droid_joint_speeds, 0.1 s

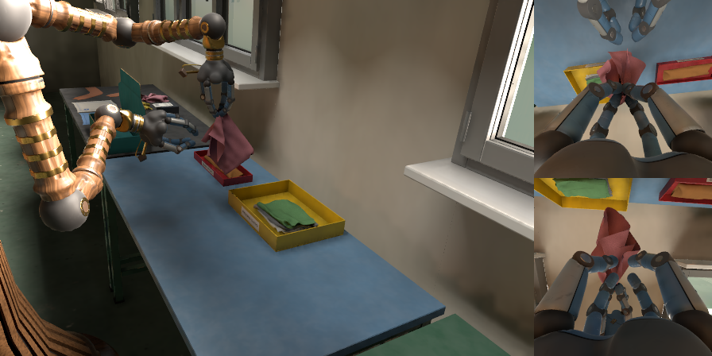R joints 48 11 -109 115 -51 -75 12, 603 95 304, 95 1 -33, 21 75 63, 32, tips 0 -26 179, 26 0 179, 0 26 179, -25 0 179. L joints 32 74 -82 100 72 -98 13, 698 77 390, 7 0 -100, -61 79 -5, 4, tips 0 10 180, 13 -2 180, -1 -14 178, -17 -1 178. Torso joints 549. Base. Camera 104 -1315 808, 46 79 -40, 88 -48 6

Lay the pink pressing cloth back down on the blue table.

[-0.03, -0.08, 0.04, -0.08, -0.17, 0.07, 0.20, 0.84, 0.000, 0.000, 0.000, 0.000, 0.000, 0.000, 0.000, 0.000, 0.000, 0.000, 0.000, 0.000, 0.00, 0.00, 0.00, 0.00, 0.00, 0.00, 0.00, 1.00, 0.000, 0.000, 0.000, 0.000, 0.000, 0.000, 0.000, 0.000, 0.000, 0.000, 0.000, 0.000, 0.000, 0.000, 0.000, 0.00]
